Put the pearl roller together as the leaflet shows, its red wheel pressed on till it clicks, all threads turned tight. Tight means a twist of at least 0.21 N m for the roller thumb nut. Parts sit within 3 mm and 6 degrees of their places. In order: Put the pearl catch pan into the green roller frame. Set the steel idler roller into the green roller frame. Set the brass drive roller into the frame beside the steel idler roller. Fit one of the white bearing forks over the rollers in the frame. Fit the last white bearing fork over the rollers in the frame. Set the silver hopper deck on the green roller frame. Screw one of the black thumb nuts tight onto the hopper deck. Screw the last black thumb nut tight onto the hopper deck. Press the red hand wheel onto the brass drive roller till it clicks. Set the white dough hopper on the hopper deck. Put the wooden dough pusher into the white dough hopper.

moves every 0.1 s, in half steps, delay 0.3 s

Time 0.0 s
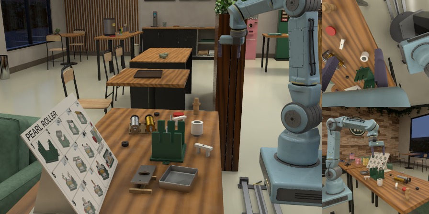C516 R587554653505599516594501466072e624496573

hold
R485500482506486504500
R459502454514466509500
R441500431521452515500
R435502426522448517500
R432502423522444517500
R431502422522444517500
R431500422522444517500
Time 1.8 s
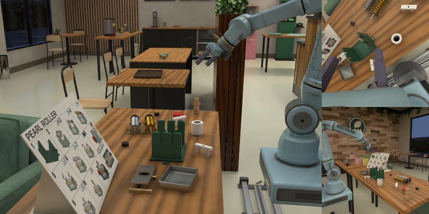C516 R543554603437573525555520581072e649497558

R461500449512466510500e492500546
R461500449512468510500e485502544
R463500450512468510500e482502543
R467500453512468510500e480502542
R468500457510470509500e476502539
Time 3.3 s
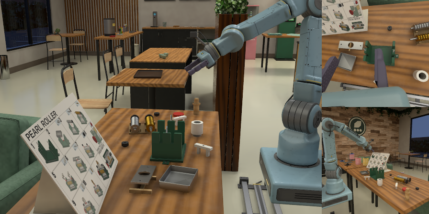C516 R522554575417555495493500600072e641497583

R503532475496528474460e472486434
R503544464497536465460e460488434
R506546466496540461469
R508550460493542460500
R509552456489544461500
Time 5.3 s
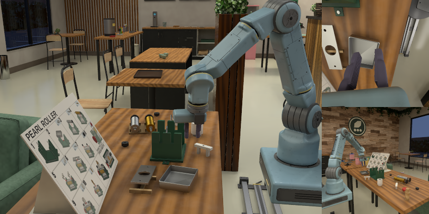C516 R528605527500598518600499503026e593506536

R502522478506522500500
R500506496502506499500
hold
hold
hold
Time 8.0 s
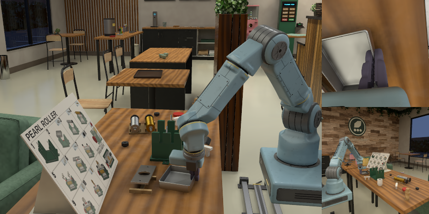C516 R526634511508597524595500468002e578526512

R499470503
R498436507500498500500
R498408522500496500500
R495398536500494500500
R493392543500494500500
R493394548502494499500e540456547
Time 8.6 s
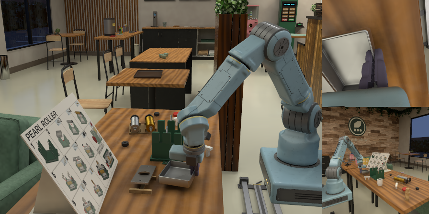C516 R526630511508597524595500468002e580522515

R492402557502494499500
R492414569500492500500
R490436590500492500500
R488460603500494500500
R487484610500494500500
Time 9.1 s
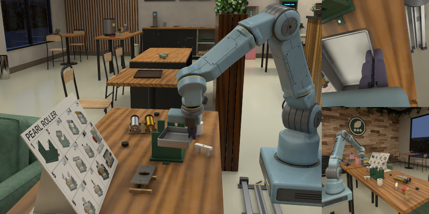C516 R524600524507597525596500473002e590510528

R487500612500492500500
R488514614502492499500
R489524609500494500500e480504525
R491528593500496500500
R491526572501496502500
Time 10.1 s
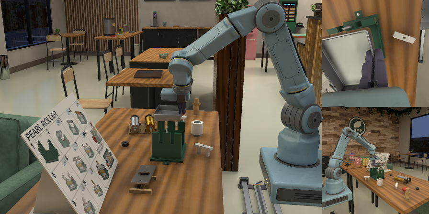C516 R519597574504597525599500484002e587506548

R500506496
R502516493500498500500
R502530493
R501540497
R499552498
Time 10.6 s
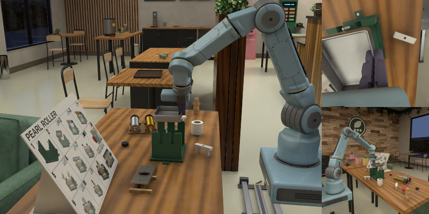C516 R519598573504597525599500484002e587506548

R501558497
R502562499499500498500
R503560501499500496500
R502562499498500494500
R502558499498500494500e459530488
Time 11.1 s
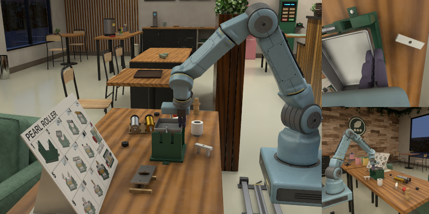C516 R519611572504597526599500485002e581510545

R502546499e468526489
R502534499499500498500
R500524500
R498516501
R497508499
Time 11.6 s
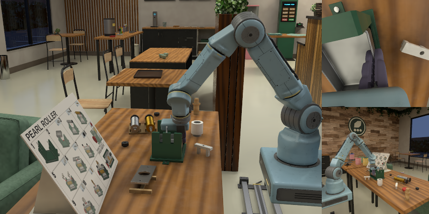C516 R520626573509597524599495485002e570517543

R498504501501500502500
R498504501502500506500
R500506500501500508500
R502506499501500508500
R500506500500500506500
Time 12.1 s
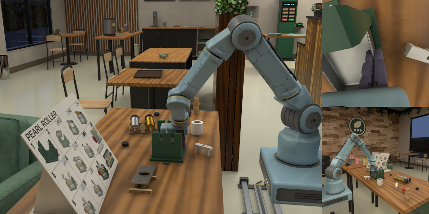C516 R519630573508597525599495485002e567519543

hold
hold
hold
R502500499500500500510
R500500500500500500505
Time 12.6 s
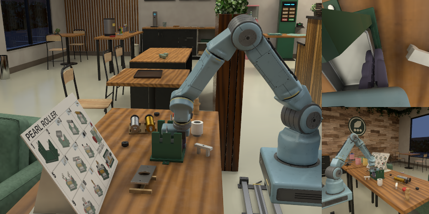C516 R519631573503597525599500485002e568519542

hold
hold
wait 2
R504480499
R506454500
R503426503501498502500
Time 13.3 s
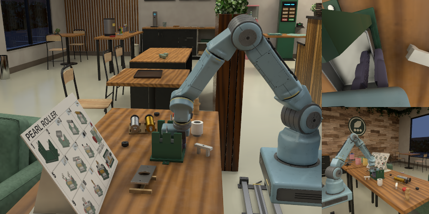C516 R519631573503597525599500485011e568519542

R497406508499498503500
R491392516497496503500
R485388527495494504500
R474396544493492505500
R464410561491492505500e519486538
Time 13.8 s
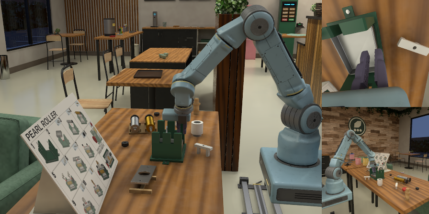C516 R519613574502597525599502486011e577511545

R454444582491492505500
R446472598493492505500
R444492605493494505500
R442498606493494505500
R442500606493494505500
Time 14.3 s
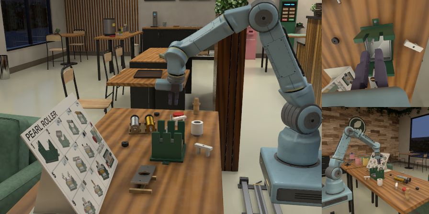C516 R512591587495598518600506493011e585506556

R441500608493494505500
R442500606493494505500
R441502608491494505500
R444514605492492507500e445568579
R446528600494492507500
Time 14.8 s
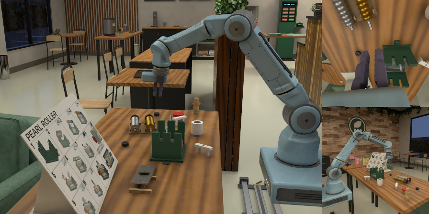C516 R495590619490599511600510499011e570515572

R450556588491492505500
R459582572491494505500
R472594549493494505500
R481590529495494504500
R491558514497496503500
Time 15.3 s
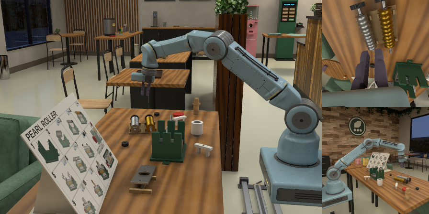C516 R481598645485599502599515505011e556535594

hold
R499500498
hold
hold
hold
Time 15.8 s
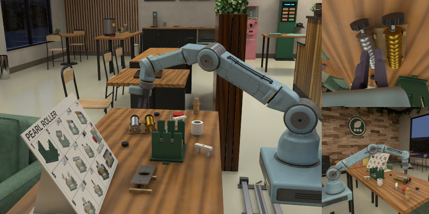C516 R478614652483598498598517508011e551547604

R499512485500500500540
R497524471500500500540
R497528465500500500540
R498528467500500500536
R496528467
R496528467
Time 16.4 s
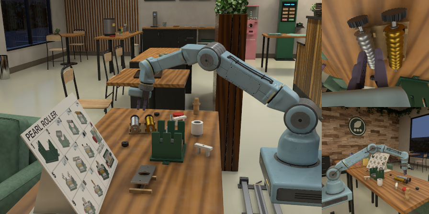C516 R477616648483598498598518508021e551546602

R496530472
R496534478500502500500
R494536485
R490534491
R492526497e486520497
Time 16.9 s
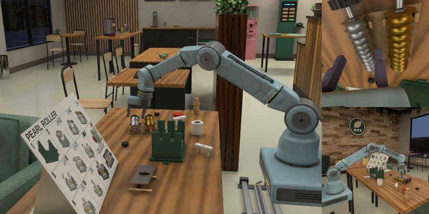C516 R476624640483598498598518508057e549545598

R493518498
R496510500
hold
hold
R500500500
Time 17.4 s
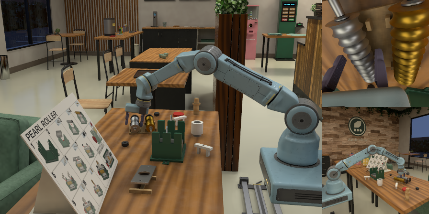C516 R474631637483598498598517507057e546550596

hold
hold
R496500501500498500460
R494500502500498500460
R496500501500500500460
R500500500500500500460
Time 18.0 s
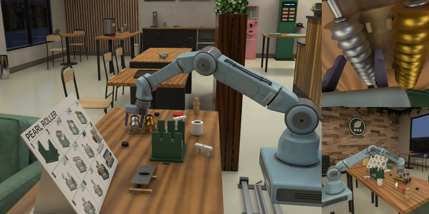C516 R474633637483598499598517507057e546550597

R500500500500500500490
R500500500500500500490
R500500500500500500490
hold
hold
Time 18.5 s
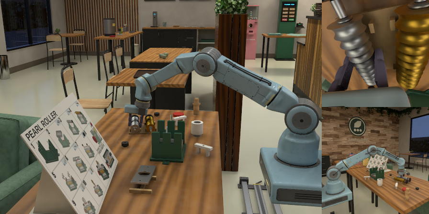C516 R473633638483598498598517508038e546551597

R500466500
R500430500
R499396503501502502500
R500382500499502503500
R502376495500502504500
R508382482500504506500e529446474
R520404452500506506500
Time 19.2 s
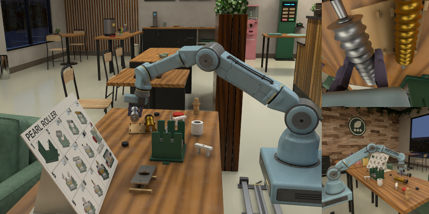C516 R473617638483598498598518507038e548546596

R534426421501508508500
R544460404502508510500
R548484396500508511500
R550496395500508511500
R551496393502508510500
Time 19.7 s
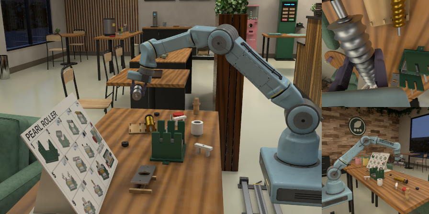C516 R477592628477597499597523503038e558528587

R551496388502508510500
R551498388500508511500e565456436
R550498391499508509500
R549502393501508508500
R543530406502508510500
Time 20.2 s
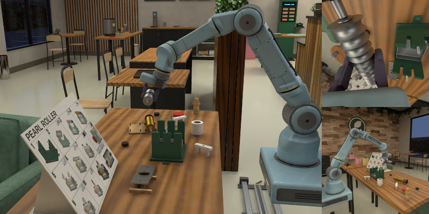C516 R492590596467594503594533495038e577510569

R537560424500508511500
R521576455
R509574484501502502500
R502550499501502502500
R500516500
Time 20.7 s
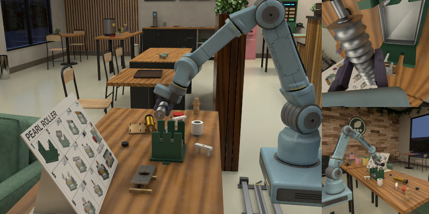C516 R503599571459591505590541488038e589504556

hold
hold
R500498500
R502502499
R502506499
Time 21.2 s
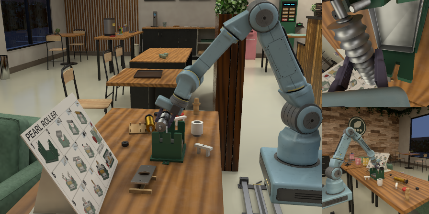C516 R504608570458591506590542487038e584506555

R502508499
R502506499501498502500
R502508499
R503508501
R501508502
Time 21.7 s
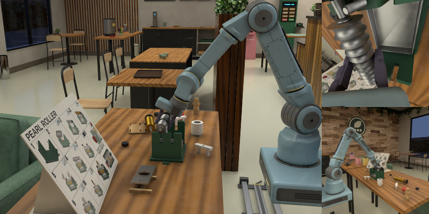C516 R504610570458591506590542487038e583507555

R500508500
R502508499
R502506499
R500508500
R500508500
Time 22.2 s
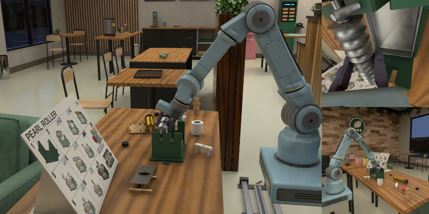C516 R504613570458591506590542488038e582507556

R500508500
R500508500
R500508500
R500508500
R500508500
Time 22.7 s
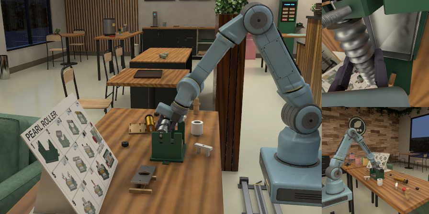C516 R504616570458591506590542487038e580508557

R500508500
R500508500
R500508500
R500508500
R500508500
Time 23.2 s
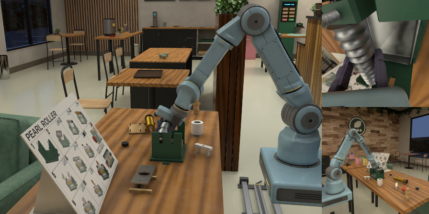C516 R504618570458591506590542487038e578509558

R500508500
R500508500
hold
hold
hold
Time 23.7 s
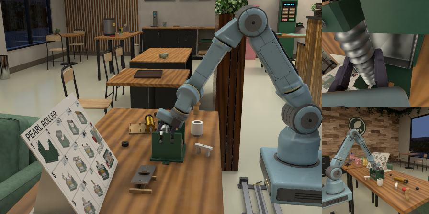C516 R504621570458591506590543487038e576511559

R500502500502500499511
hold
hold
hold
hold
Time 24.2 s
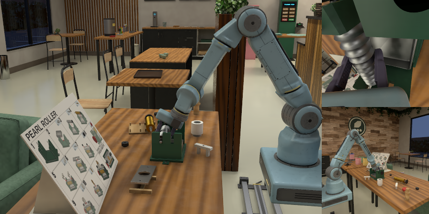C516 R504622570458591506590543487047e575511559

hold
R513484499500500500508
R523466500499502498500
R522450507499516496500
R511442517498532494500
R498446529495548493500e520498436
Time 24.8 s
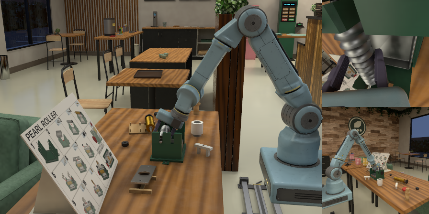C516 R505621570458591506590542487052e577510558

R488456537495558491500
R484462536494560490500
R485460538496560489500
R484462541495562491500
R484470541495562491500
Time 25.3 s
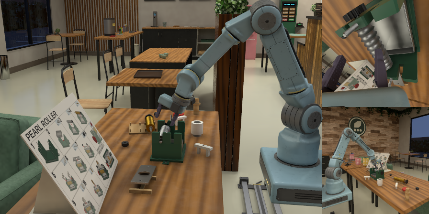C516 R507607575466593515582537457057e584508546

R483476545493560492500
R481482546492562495500
R480490548490562497500e445538502
R478496549489560500500e443542509
R476500550489560500500
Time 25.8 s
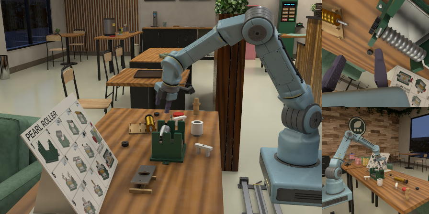C516 R503597586486596523548527416057e575514539

R476502550489560500500
R474502551490560502500
R474500551488562502500
R476502548488560502500
R477508547490560502500
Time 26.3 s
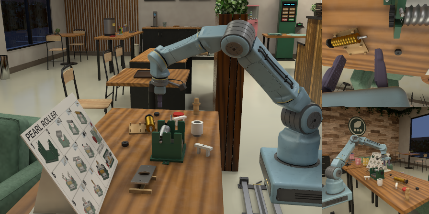C516 R497596599499598517494517402057e561525542

R478514543491560504500
R477520541491560505500e464544533
R479528540492560507500e466546528
R479536536495560508500
R480538538495560510500
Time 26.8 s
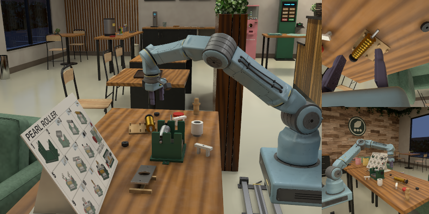C516 R490598612503600506440507420057e549536554

R480538538495560510500
R482540537495560510500
R483536532495556510500
R488522520498534507500
R497508508501512502500
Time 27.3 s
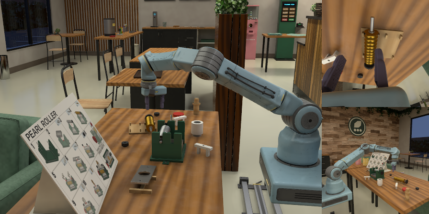C516 R484607622497600500406497466057e540549562

hold
hold
R495520519
R490540540501498502500e486536535
R489554549e484544543
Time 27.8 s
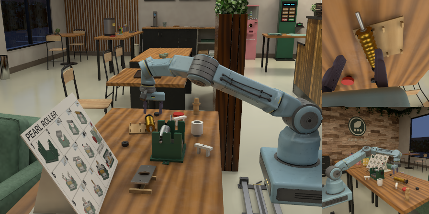C516 R482613627492600499401492492057e538554564

R492550540501498502500e485540540
R495546526e490532523
R497544514500498500500e492528512
R500534504
R501526502
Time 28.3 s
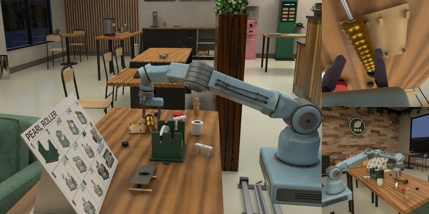C516 R480621635491600499401491491057e535562572

R503514501
hold
hold
hold
R503500497500500500460
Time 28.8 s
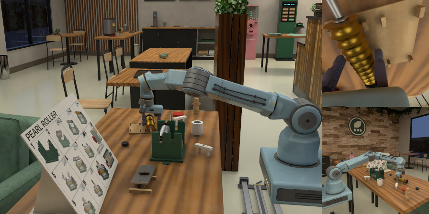C516 R480631638491600499401491490057e533567574

R506500498500500500460
R504500499500500500460
R503500501500502500460
R500500500500500500462
R500500500500500500500
hold
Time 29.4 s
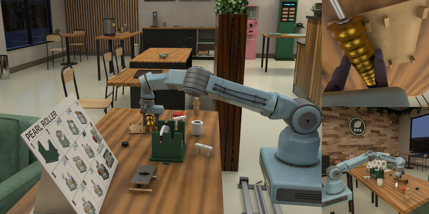C516 R481631638491600499401491490038e533567573

hold
R500466500
R500428500501500502500
R500394500500502504500
R498380501498502507500e524444506
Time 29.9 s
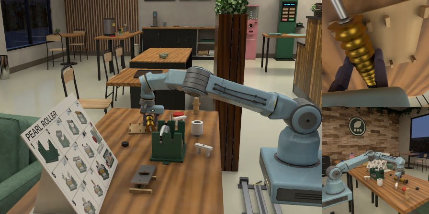C516 R481631638491600499401491490038e533567573

R498374501499502509500
R499374498499502509500
R505376485501504513500
R511388468499506515500
R520418441501506519500e536436426
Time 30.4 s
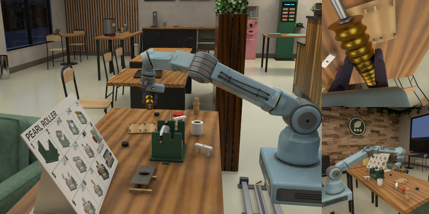C516 R480601637485599499401485492038e539553574

R529452425502506521500e538442398
R534476410500506523500e547446388
R538488404500508523500e562442388
R541496401500508523500
R541498396501508525500
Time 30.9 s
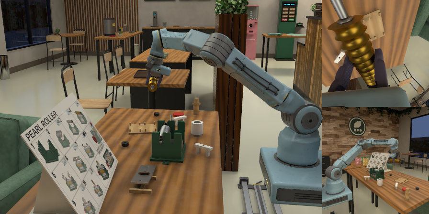C516 R484580626470595500405470497038e549535560

R542498398501508525500
R541498401500508523500
R540498403502508523500
R541510401503508525500
R541526401501508525500
